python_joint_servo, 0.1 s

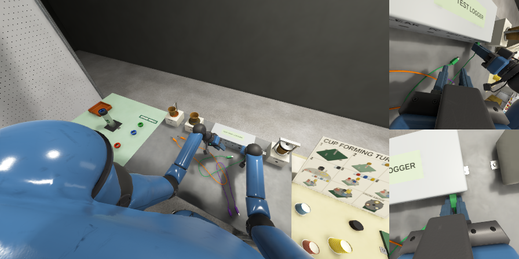R joints -14 16 84 -7 -73 16, 624 -105 41, 46 -1 -89, -2 -100 0, 15. L joints -3 13 94 36 -88 5, 559 56 95, 23 -60 -77, -12 -80 59, 30. Torso joints 745. Base. Camera 99 31 815, 57 26 -78, 41 -91 0
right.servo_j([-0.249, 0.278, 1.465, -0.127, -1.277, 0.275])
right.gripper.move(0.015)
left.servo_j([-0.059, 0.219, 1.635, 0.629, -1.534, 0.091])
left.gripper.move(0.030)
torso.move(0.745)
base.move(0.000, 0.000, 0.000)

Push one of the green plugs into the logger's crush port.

right.servo_j([-0.249, 0.282, 1.457, -0.127, -1.270, 0.275])
right.gripper.move(0.000)
left.servo_j([-0.059, 0.220, 1.631, 0.629, -1.533, 0.091])
base.move(-0.001, 0.000, 0.000)
